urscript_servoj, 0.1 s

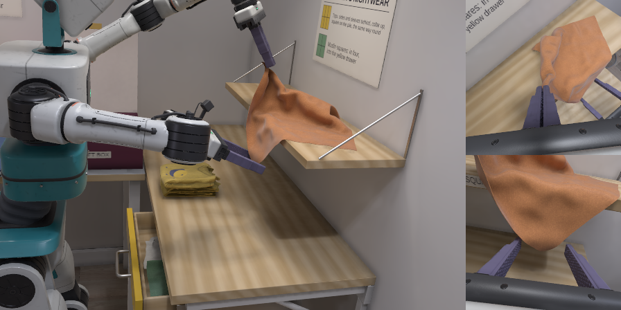R joints 90 28 -104 119 -162 85 -79, 581 -70 1037, 91 2 -42, 3 -100 0, 90. L joints 122 9 -89 46 -81 88 -173, 642 64 1290, 46 -15 -87, -51 -85 -12, 2. Torso joints 392. Base. Camera 184 -1171 1504, 27 89 -36, 96 -26 9
servoj([1.5705, 0.4880, -1.8118, 2.0683, -2.8345, 1.4806, -1.3836]) # right
rq_move(75) # right
servoj([2.1323, 0.1564, -1.5611, 0.8091, -1.4112, 1.5416, -3.0150]) # left
rq_move(251) # left
set_torso([0.392])
set_base([0.000, 0.000, 0.0000])

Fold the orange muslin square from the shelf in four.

servoj([1.5641, 0.4856, -1.8157, 2.0380, -2.8418, 1.4531, -1.3879]) # right
rq_move(81) # right
rq_move(249) # left
